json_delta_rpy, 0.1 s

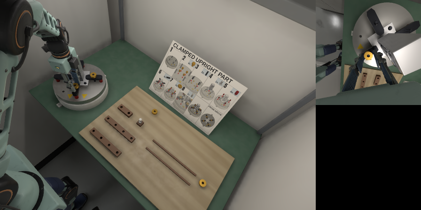R 415 287 141, 0 0 -100, 89 46 0, 37. Base. Camera 203 -291 821, 48 27 -83, 64 -76 12

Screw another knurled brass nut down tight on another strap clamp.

{"arm": {"position": {"x": -0.3, "y": -0.1, "z": 0.2}, "rotation": {"roll": 0.0, "pitch": 0.1, "yaw": 11.3}}}
